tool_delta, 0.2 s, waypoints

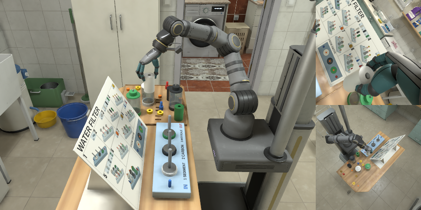R -37 427 864, 0 100 1, -93 0 -36, 35, tips 14 14 105, 20 62 105, 5 62 105. Base. Camera 684, 0 55 84, 100 0 0

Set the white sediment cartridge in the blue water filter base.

R626504507500502501486t502520496i499490498m500490497 B500499500
